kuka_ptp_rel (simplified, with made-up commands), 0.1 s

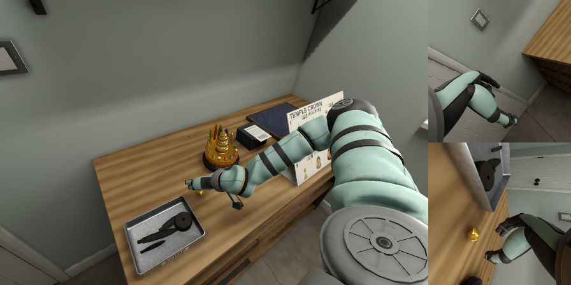R joints 75 80 -109 125 -6 -43 65, 466 -269 70, 64 -30 -71, 43 90 0, 44, tips 13 11 104, 20 67 105, 5 67 105. L joints 1 129 12 118 123 -50 42, 436 326 339, 0 0 -100, -99 17 0, 46, tips 13 1 104, 13 -80 105, 5 -37 62. Torso joints 275. Base. Head -35 35. Camera 113 -51 593, 61 -47 -63, -57 -82 5

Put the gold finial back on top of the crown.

R: PTP_REL {A1 -1.39, A2 -0.92, A3 0.49, A4 -0.97, A5 -1.10, A6 -0.27, A7 0.71}
R: GRIP(40.7)
R: SET_thumb({thumb_x -0.1, thumb_y 3.9, thumb_z -0.8})
R: SET_index({index_x 0.0, index_y -1.0, index_z 0.0})
R: SET_middle({middle_x 0.0, middle_y -1.0, middle_z 0.0})
L: PTP_REL {A1 -0.07, A2 0.05, A3 0.05, A4 -0.02, A5 0.02, A6 0.03, A7 -0.01}
L: GRIP(46.6)
